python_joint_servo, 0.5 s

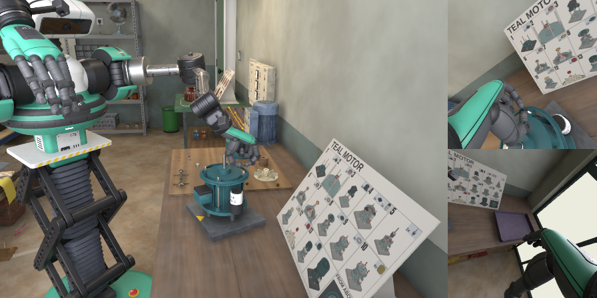R joints 109 60 -70 113 -99 95 -129, 461 -212 424, 0 0 -100, 100 0 0, 96, tips 15 -12 123, 21 106 124, 4 106 125, -13 107 122, -28 104 102. L joints 101 33 -107 82 61 -88 107, 603 217 178, 1 2 -100, -58 -81 -3, 1, tips 18 -34 106, 19 -56 108, 7 -44 64, -10 -41 58, -22 -41 52. Torso joints 305. Base. Camera 1041 -469 539, -56 75 -35, 80 60 0
right.servo_j([1.905, 1.055, -1.216, 1.979, -1.730, 1.665, -2.257])
right.gripper.move(0.096)
right.move_thumb(0.015, -0.012, 0.123)
right.move_index(0.021, 0.106, 0.124)
right.move_middle(0.004, 0.106, 0.125)
right.move_ring(-0.013, 0.107, 0.122)
right.move_little(-0.028, 0.104, 0.102)
left.servo_j([1.766, 0.572, -1.859, 1.435, 1.056, -1.544, 1.860])
left.gripper.move(0.001)
left.move_thumb(0.018, -0.034, 0.106)
left.move_index(0.019, -0.056, 0.108)
left.move_middle(0.007, -0.044, 0.064)
left.move_ring(-0.010, -0.041, 0.058)
left.move_little(-0.022, -0.041, 0.052)
torso.move(0.305)
base.move(0.000, 0.000, 0.000)

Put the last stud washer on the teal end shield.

left.servo_j([1.737, 0.555, -1.857, 1.393, 1.054, -1.519, 1.850])
left.gripper.move(0.000)
left.move_thumb(0.018, -0.038, 0.105)
left.move_index(0.020, -0.052, 0.106)
left.move_ring(-0.011, -0.042, 0.058)
left.move_little(-0.021, -0.040, 0.053)
